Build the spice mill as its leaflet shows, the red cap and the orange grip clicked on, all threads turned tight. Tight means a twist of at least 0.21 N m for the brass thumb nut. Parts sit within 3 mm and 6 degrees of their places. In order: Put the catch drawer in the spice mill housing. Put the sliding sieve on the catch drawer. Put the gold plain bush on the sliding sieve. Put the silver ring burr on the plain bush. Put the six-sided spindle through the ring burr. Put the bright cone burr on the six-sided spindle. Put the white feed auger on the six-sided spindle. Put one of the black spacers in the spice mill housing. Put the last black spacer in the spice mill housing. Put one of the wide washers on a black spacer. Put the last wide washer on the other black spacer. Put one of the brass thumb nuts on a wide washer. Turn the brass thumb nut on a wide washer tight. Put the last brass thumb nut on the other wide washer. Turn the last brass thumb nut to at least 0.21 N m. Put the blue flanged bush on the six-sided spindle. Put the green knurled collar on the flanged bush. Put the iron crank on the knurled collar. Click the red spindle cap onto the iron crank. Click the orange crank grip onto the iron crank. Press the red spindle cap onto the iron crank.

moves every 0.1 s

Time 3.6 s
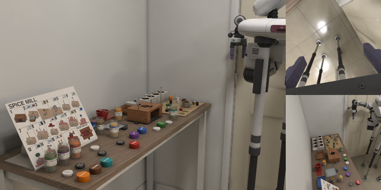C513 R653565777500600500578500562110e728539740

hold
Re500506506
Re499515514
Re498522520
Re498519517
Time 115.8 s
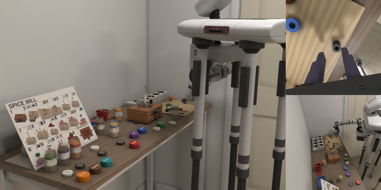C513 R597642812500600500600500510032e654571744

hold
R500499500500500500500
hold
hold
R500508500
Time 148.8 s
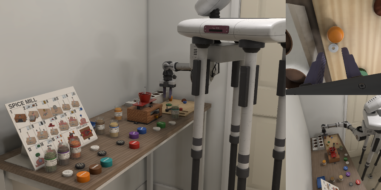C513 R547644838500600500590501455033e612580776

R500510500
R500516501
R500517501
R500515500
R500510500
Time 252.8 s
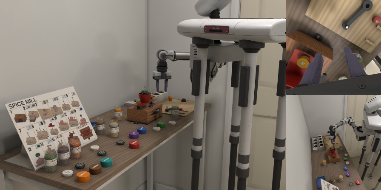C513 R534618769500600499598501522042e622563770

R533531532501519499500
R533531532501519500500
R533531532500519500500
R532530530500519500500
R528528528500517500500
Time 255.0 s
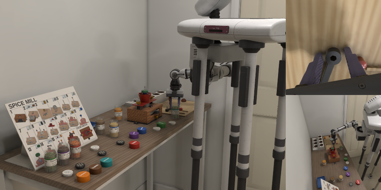C513 R556651790500600501597500478042e639579759

hold
R500500500500500500469
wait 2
R500498500
R500491500
R499482499500502500500
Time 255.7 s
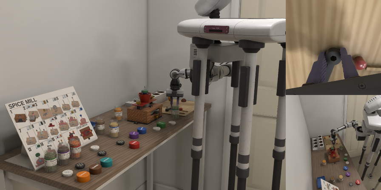C513 R556650790500600501597500478027e640579759

R495470496500508500500
R490462491500516500500
R483463483499528500500e490484507
R477469476499538500500e486486510
R473473473499544499500e483487513
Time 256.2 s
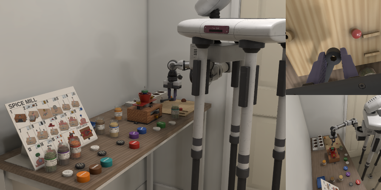C513 R549634784500600500583500444027e637571762

R472473473500546500500
R472473472500547500500
R472473472499548500500
R471473472499548500500
R471473473500548500500
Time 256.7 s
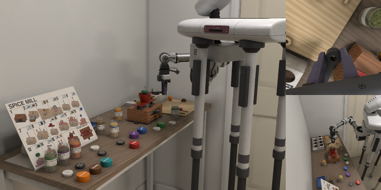C513 R535620771501600500516500401027e625560768

R472473472500548500500
R472473472500548501500
R472473472500547501500
R472473472500547500500e468481506
R471473472500547500500e465497511
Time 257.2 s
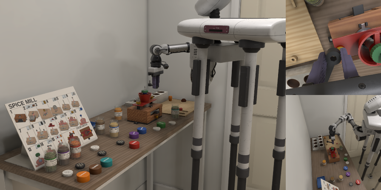C513 R521607757500600500439500421027e609545771

R471473473500548500500e464498510
R473473474500547500500e464493506
R474475474500544500500e465491504
R479486479500536501500e470498504
R484498485500527500500e478497502
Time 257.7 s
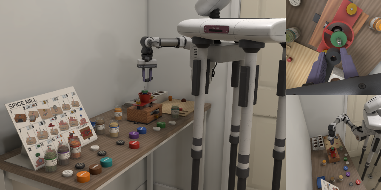C513 R507595744499600500401500485027e592543774

R491510492500516500500e488501502
R496515496500507500500e495502501
R499512499
R500505500
hold
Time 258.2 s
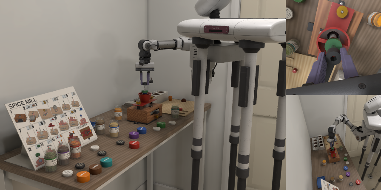C513 R505600741499600500400499500027e589544775

hold
R500501500
R501503500
R501505500
R501506500501499499500
R500506500
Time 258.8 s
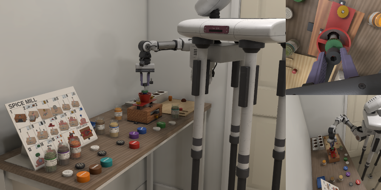C513 R505601741500600500400500499027e589544775

R500506500
R500506500
R500506500
R500506500
R500504500
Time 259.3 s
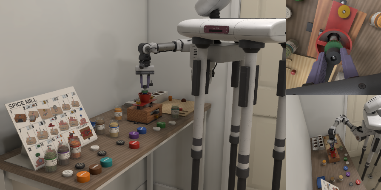C513 R505605741500600501400500499027e588545775

R500502500
hold
hold
hold
R500502500499500500500
R500505500
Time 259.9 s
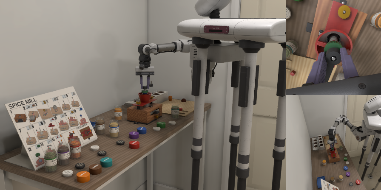C513 R505606741500600500400500499027e588546776

R500507500
R500507500500500500510
R500504500500500500509
hold
hold
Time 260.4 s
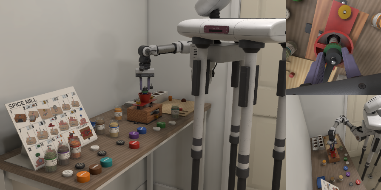C513 R505608741500600500400500499036e588547776

hold
hold
R500499500
R500492500
R500484500
R502478501
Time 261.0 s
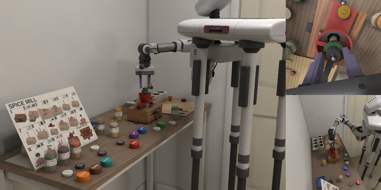C513 R505604741500600500400500499036e588546776

R504478503500498500500
R511486507500494500500
R519497513500490500500
R530504520500486500500e536521502
R537507525500483500500e544524499
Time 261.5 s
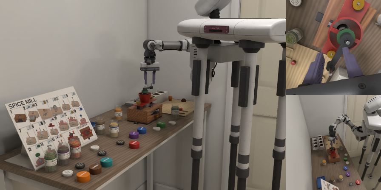C513 R514600748500600500401500483036e598547775

R541510527500481500500e548526495
R541514527500481500500
R539523527500481500500
R538531526500481500500
R537536525500482499500
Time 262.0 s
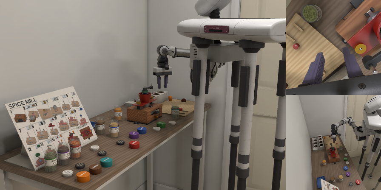C513 R534611761499600499412499452036e621562770

R536537524501483499500
R535538524501483500500
R535538524500483500500
R536538524500483500500
R535538524501483500500
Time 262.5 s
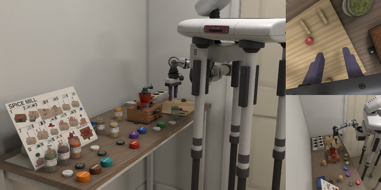C513 R552630773500600500430500428036e640577760

R534536523501484500500
R531533520500485500500
R524525516500489500500
R516517511501492500500
R508508506
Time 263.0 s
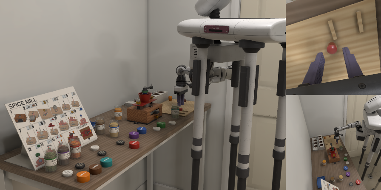C513 R565644781500600500446500416036e649584750

hold
R500500500
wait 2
R500508500
R500515499
R500519499e499511499
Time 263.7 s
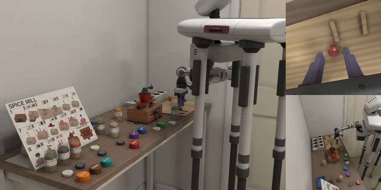C513 R565647781500600500447500416036e649585749

R500515500500500500464e499510499
R500510500e498507500
Re499502500
hold
hold
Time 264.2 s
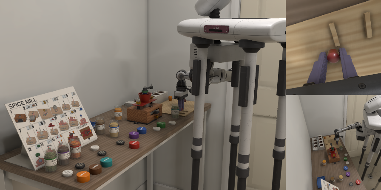C513 R565651781500600500447500416021e649588749

hold
R500498500
R500492500
R499484500500499500500
R495471497500496500500
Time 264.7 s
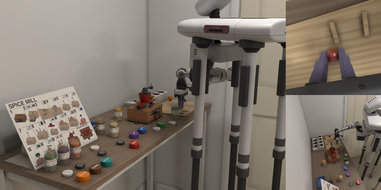C513 R565647781500600501447500415021e649587749

R489462493499492500500
R480459486499486500500
R471461481500480500500e480483521
R465463477500476499500
R464465476500474500500
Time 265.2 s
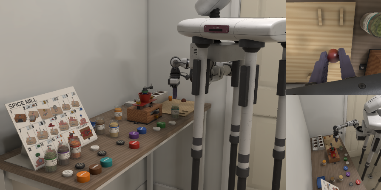C513 R552627773501600501475501403021e642577757

R464465475499474500500
R464465476499474500500
R463465476499475500500
R464466476500475500500e463465518
R464465476500474500500e461462515
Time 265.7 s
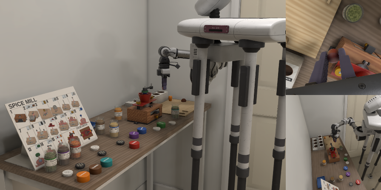C513 R534609761501600501520500402021e624565769

R464465476500474500500
R462468475499473501500
R460473474499472500500
R459478473500472500500
R460483474500473500500
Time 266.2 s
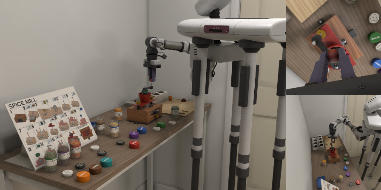C513 R514595748501600501563500423021e599554776

R467495478500477500500
R476506484499482500500
R486515491500490501500
R494516496500496501500
R499511499
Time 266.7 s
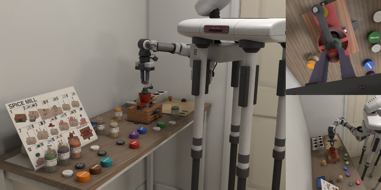C513 R505599742501600500579500438021e585555779

R500505500
hold
R500500500
hold
R500501500
R500503500
R500505500
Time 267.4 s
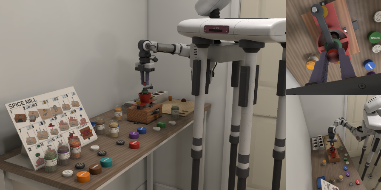C513 R505600742500600500579500438021e585556779

R500506500500500501500
R500506500
R500506501
R500506501
R500506500
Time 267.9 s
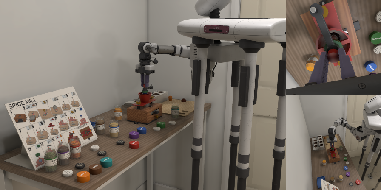C513 R505603742500600500579501438021e586558779

R500506500
R500506500
R500507500
hold
R499501500
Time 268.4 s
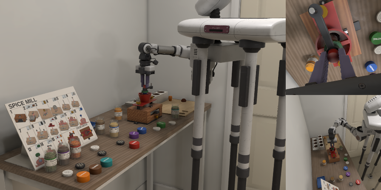C513 R505604742499600500579501438021e586558779

R500500501
hold
R500500500
hold
hold
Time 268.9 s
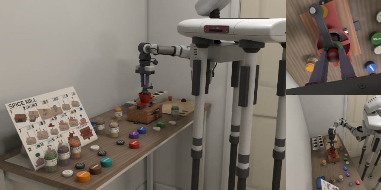C513 R505604742500600500579501438021e586558779

R500500500500500500510
R500499500500500500509
hold
hold
hold
R500495500
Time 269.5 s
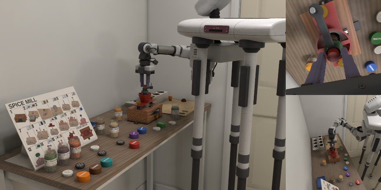C513 R505603742500600500579501438030e586558779

R500488500
R501479501
R501473502
R503477507e506485496
R507488516e516484494
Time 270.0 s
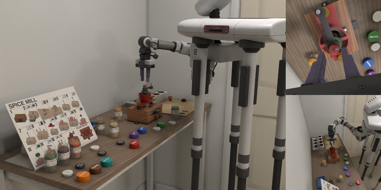C513 R505594743500600500579501438030e587553778

R513501528500499500500e527492495
R518508539500499500512
R521512547500499500500
R522516550e533516497
R523518549500499499500e533502492
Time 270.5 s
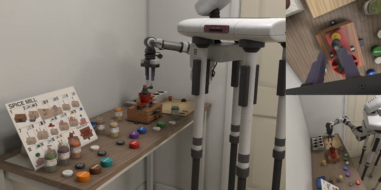C513 R514597762500600500579500439030e602555776

R522521548e530501492
R522522548500499500500
R521524547
R521524548501499500500
R521524547501499500500
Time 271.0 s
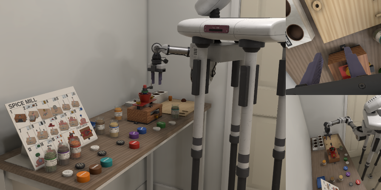C513 R525609786500600500581500441042e614560773

R522523547
R521524547
R521524548501499500500
R521524548
R521523548
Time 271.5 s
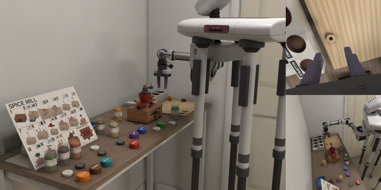C513 R537621810500600500581500442042e618568773

R521524547500499500500
R521524547
R521524547501499500500
R520522546
R519521544501499500500
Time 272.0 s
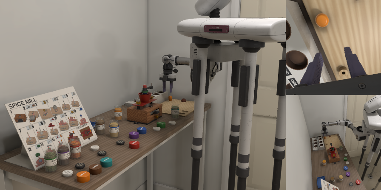C513 R548633834501600500582499443042e615574774

R515518536
R511513526
R505507515
hold
R500500501
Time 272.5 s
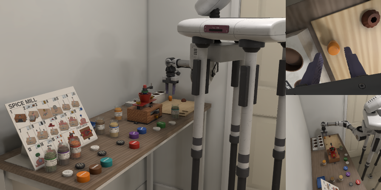C513 R553639845501600500583500444042e611577776

hold
hold
R500506501
R500513501
R500519500
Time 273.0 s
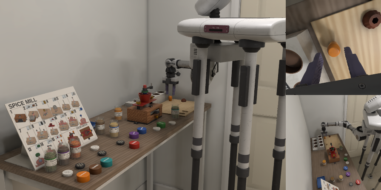C513 R553641846500600500583500444042e611578776

R500521500501500501500
R500519500
R501514500
R500507500
hold
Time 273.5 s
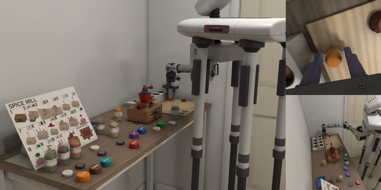C513 R553649846500600501583501444042e611582776

hold
R500500500500500500460
R500500500500500500460
R500500500500500500460
R500500500500500500460
hold
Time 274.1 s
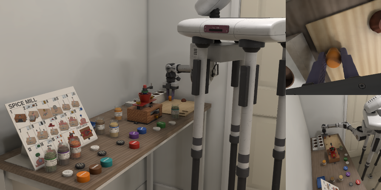C513 R553649845500600501583501444028e611582776

hold
R500498500
R500491500
R500482499500499500500
R497471493500497500500
R493463484500494500500
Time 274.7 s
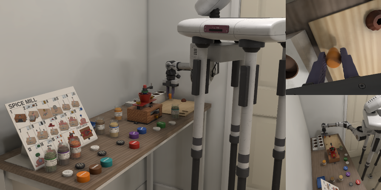C513 R553642845500600501584501445027e612579776

R487464470499488500500
R482469459499484500500
R479473452499481501500e514490494
R478474450499480501500e512491494
R478475450499480501500e508491496
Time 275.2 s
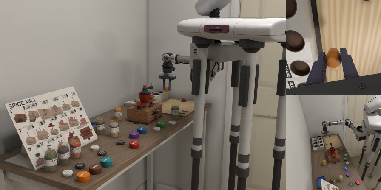C513 R544627825498600501595502469027e619571773

R478475450499480501500
R478474449499480501500
R478475449499480501500
R478475450499480500500
R478475450499480500500
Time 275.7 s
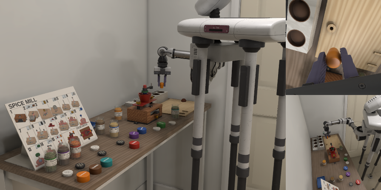C513 R533614800497600500600503503027e620565772

R477474450499480501500
R478474450499480501500
R478473450499480501500
R479471452499481500500
R480470455499482500500
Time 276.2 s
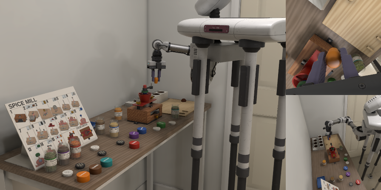C513 R522600775497600498593504537027e612559774

R482471459498484500500
R485480467499487500500
R489493476499491500500
R494507486499494501500
R497515493
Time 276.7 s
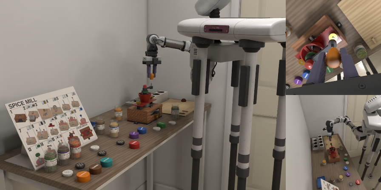C513 R515593760497600496583504555027e604555776

R499512498
hold
hold
hold
R500502500
R500504500
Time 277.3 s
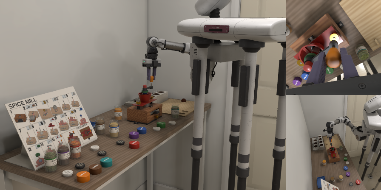C513 R515596760497600496583505555027e604557776

R500506500
R500506501
R500506500
R500506500
R500506500
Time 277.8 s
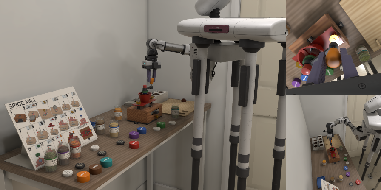C513 R515599760497600496583505555027e604558776

R500506500
R500506499
R500506500
R500506500
R500506501
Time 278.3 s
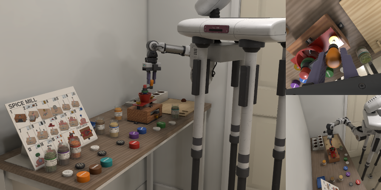C513 R515602760497600496583505555027e604560777

R500506501
R500507501
R500509500
R500510500
R500511500
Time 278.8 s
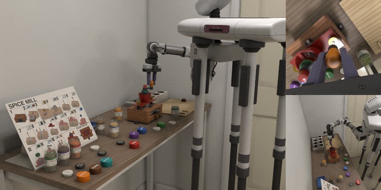C513 R515604760496600496583505555028e605561777

R500510500
hold
hold
hold
hold
